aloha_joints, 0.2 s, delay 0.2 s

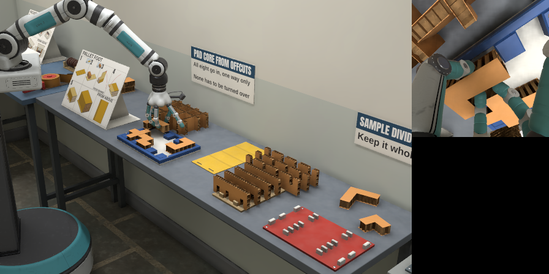R joints 24 56 77 0 47 132, 641 -261 63, 0 0 -100, -91 -40 0, 36, tips 0 -27 147, 108 -35 133, 15 21 146, -15 21 147, -106 -35 135. Torso joints 752. Base. Camera 209 -2419 976, 26 88 -41, 96 -29 0
[0.421, 0.976, 1.349, -0.006, 0.816, 2.308, 0.23, 0.000, -0.027, 0.147, 0.108, -0.035, 0.133, 0.015, 0.021, 0.146, -0.015, 0.021, 0.147, -0.106, -0.035, 0.135, 0.752, 0.000, 0.000, 0.000]

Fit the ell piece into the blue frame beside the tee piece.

[0.420, 1.001, 1.341, -0.006, 0.798, 2.309, 0.21, 0.000, -0.025, 0.146, 0.109, -0.036, 0.132, 0.015, 0.020, 0.146, -0.015, 0.020, 0.147, -0.108, -0.035, 0.133, 0.752, 0.000, 0.000, 0.000]
